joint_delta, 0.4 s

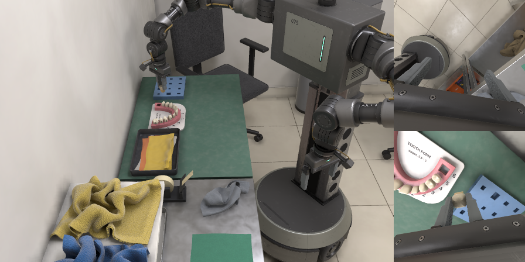R joints 93 68 -116 86 -67 3 -81, 450 -572 104, -1 0 -100, 16 -99 0, 26. L joints 101 52 -120 132 -69 -9 -111, 379 328 149, 0 -1 -100, 99 -14 0, 108. Torso joints 760. Base. Camera 1190 850 1096, -42 -65 -63, -82 58 -5

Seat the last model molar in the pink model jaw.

R477456532466488503684474 B500500500
